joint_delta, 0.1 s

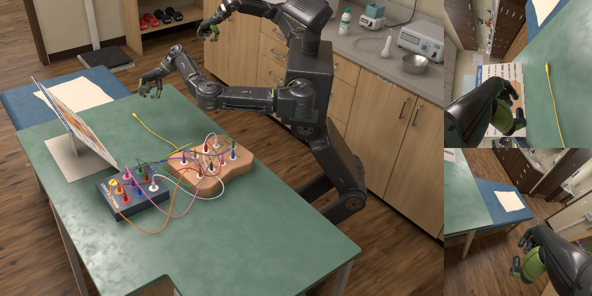R joints 97 72 -75 111 73 -85 48, 482 -351 1108, 0 1 -100, 99 -17 0, 11, tips 18 28 106, 18 66 108, 6 43 74, -10 40 66, -21 39 59. L joints 89 6 -83 65 35 -94 35, 646 85 1040, 7 60 -80, -99 12 0, 9, tips 18 -29 106, 18 -64 108, 6 -43 74, -10 -40 66, -22 -39 59. Torso joints 425. Base. Camera 100 1520 1989, 13 -77 -62, -98 -17 1

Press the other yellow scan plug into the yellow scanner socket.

R500500500501500499501501t500500500i500500500m500500500r500500500l499500500 L479483544435511518562499t500500500i500500500m500500500r500500500l500500500 B500500500
